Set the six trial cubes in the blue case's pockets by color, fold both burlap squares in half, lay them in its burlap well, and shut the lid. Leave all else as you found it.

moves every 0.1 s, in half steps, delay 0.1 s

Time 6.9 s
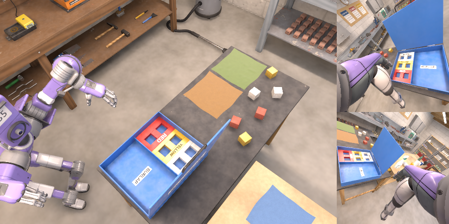C556 R371705312500600500600500491096t515488623i521606624m504606625r487607622e297708295 L415726417500600500400500509096t515512623i521394624m504394625r487393622e369725474

B511540467
B511541467
B511543466
B510542467
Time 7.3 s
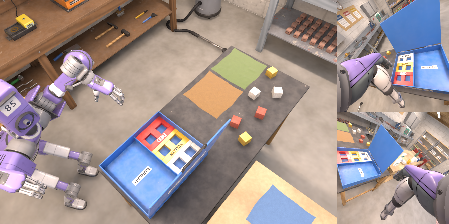C556 R369705320500600500598500481096t515488623i521606624m504606625r487607622e293708310 L423726420500600500402500519096t515512623i521394624m504394625r487393622e382725482

B511542466
B511542466
B511542466
B511543465
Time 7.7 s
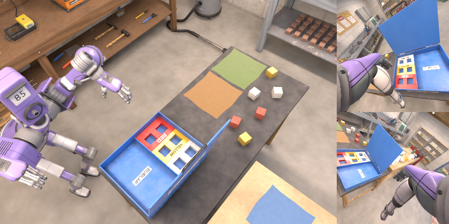C556 R368705329500600500596500472096t515488623i521606624m504606625r487607622e291708327 L431726424500600500404500528096t515512623i521394624m504394625r487393622e397725489

B511543466
B511544465
B511543466
B512543465
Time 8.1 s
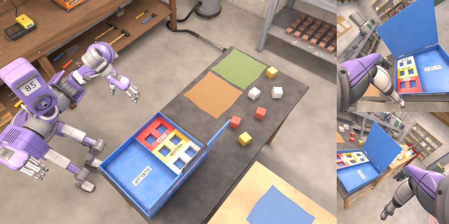C556 R368705338500600500593500462096t515488623i521606624m504606625r487607622e291708344 L440726427500600500407500538096t515512623i521394624m504394625r487393622e412725494

B511542466
B511543465
B511543465
B511543465
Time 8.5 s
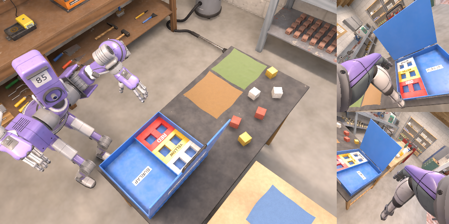C556 R368705347500600500588500453096t515488623i521606624m504606625r487607622e292708360 L449726428500600500412500547096t515512623i521394624m504394625r487393622e428725498

B511543466
B512543465
B511542466
B511543466
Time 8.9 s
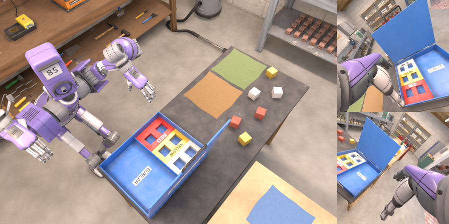C556 R369705357500600500583500445096t515488623i521606624m504606625r487607622e295708377 L458726429500600500417500555096t515512623i521394624m504394625r487393622e444725500

B511542466
B511542466
B510540468
B510540468
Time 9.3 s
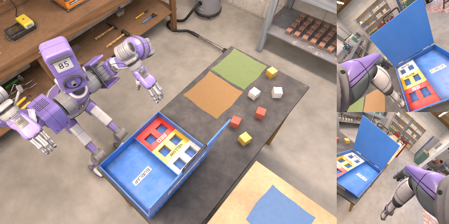C556 R372705365500600500577500437096t515488623i521606624m504606625r487607622e300708393 L467726428500600500423500563096t515512623i521394624m504394625r487393622e460725501

B511540467
B510540468
B510539469
B510539469
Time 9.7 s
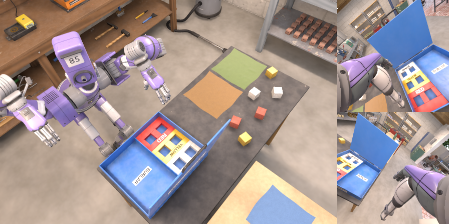C556 R375705373500600500571500430096t515488623i521606624m504606625r487607622e306708407 L475726427500600500429500570096t515512623i521394624m504394625r487393622e475725500

B510538470
B509537471
B509536470
B509535471
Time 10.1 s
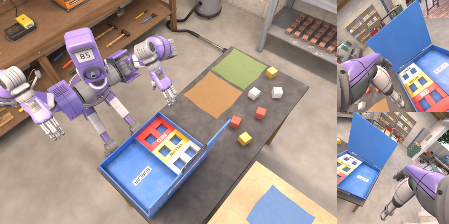C556 R378705380500600500565500424096t515488623i521606624m504606625r487607622e313708421 L483726425500600500435500576096t515512623i521394624m504394625r487393622e490725498

B509535472
B509535472
B509534473
B508533474
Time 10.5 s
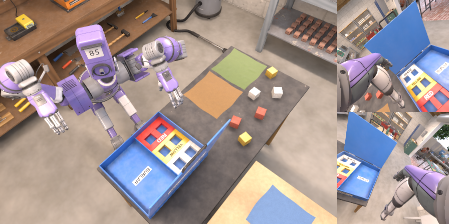C556 R382705387500600500558500419096t515488623i521606624m504606625r487607622e320708432 L490726423500600500442500581096t515512623i521394624m504394625r487393622e503725495

B508531475
B508531475
B507530476
B507530476
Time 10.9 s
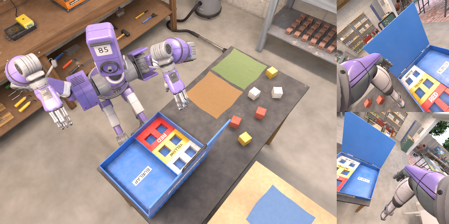C556 R385705392500600500552500415096t515488623i521606624m504606625r487607622e327708442 L496726420500600500448500585096t515512623i521394624m504394625r487393622e514725491

B507528477
B507527478
B506526479
B506525480
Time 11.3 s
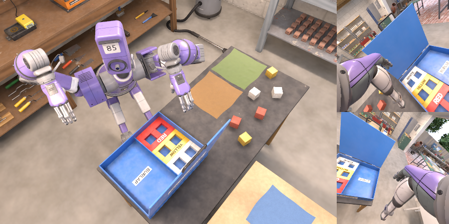C556 R389705397500600500546500411096t515488623i521606624m504606625r487607622e334708451 L502726418500600500454500589096t515512623i521394624m504394625r487393622e524725487

B506524481
B506523481
B506522482
B505521484
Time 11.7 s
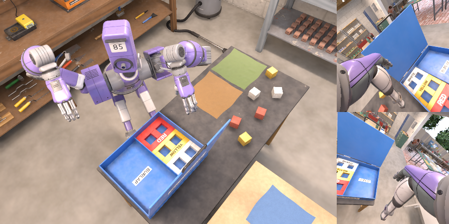C556 R392705401500600500541500409096t515488623i521606624m504606625r487607622e341708458 L506726415500600500459500591096t515512623i521394624m504394625r487393622e533725483

B505520484
B504519485
B504517486
B504516487
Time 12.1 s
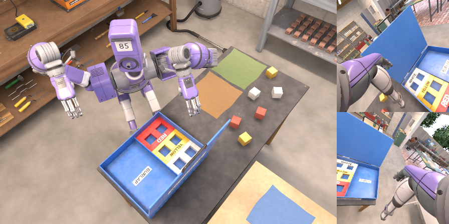C556 R396705404500600500537500407096t515488623i521606624m504606625r487607622e347708463 L510726413500600500463500593096t515512623i521394624m504394625r487393622e539725479

B504515488
B503514489
B503512490
B502511491
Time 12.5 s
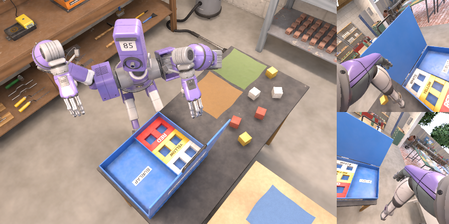C556 R398705406500600500533500406096t515488623i521606624m504606625r487607622e351708467 L512726411500600500467500594096t515512623i521394624m504394625r487393622e544725476

B502510492
B502509493
B502507495
B502506496
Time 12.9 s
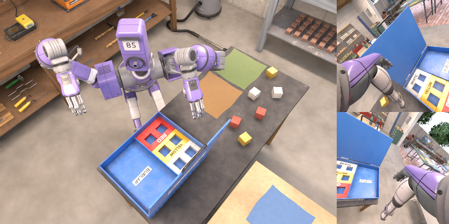C556 R400705408500600500531500405096t515488623i521606624m504606625r487607622e354707470 L514726410500600500469500595096t515512623i521394624m504394625r487393622e548725474

B501505496
B501504497
B500502498
hold
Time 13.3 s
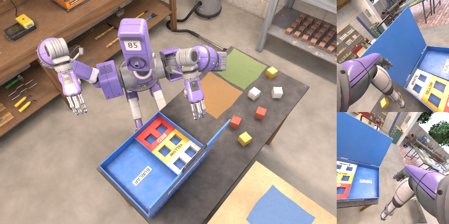C556 R401705408500600500530500405096t515488623i521606624m504606625r487607622e356707471 L515726409500600500470500595096t515512623i521394624m504394625r487393622e549725473

hold
hold
hold
hold
hold
